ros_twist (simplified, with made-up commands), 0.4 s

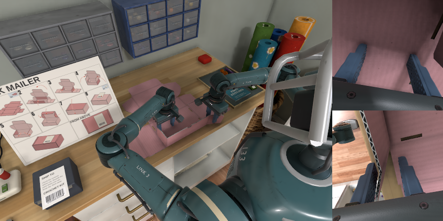R 393 -134 53, 0 0 -100, 100 0 0, 32. L 493 60 15, 3 0 -100, 0 100 0, 60. Base. Camera 29 325 706, 59 -34 -73, -54 -84 -4

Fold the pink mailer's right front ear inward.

right_twist: {linear: {x: 0.011, y: -0.100, z: -0.046}, angular: {x: 0.01, y: -0.01, z: -0.01}}
right_gripper: {position: 0.032}
left_twist: {linear: {x: 0.000, y: 0.000, z: 0.000}, angular: {x: 0.00, y: 0.00, z: 0.00}}
left_gripper: {position: 0.061}
cmd_vel: {linear: {x: 0.000, y: 0.000}, angular: {z: 0.000}}
